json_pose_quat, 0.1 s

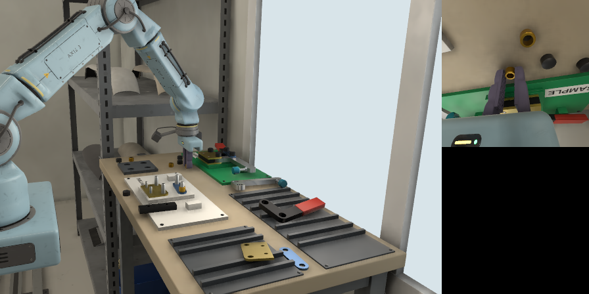R 570 224 8, 1 1 -100, 0 100 1, 14. Base. Camera 160 -897 352, 41 88 -24, 91 -42 3
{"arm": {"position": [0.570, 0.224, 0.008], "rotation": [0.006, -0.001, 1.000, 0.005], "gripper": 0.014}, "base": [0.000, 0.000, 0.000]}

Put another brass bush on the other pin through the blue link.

{"arm": {"position": [0.569, 0.222, 0.017], "gripper": 0.000}}
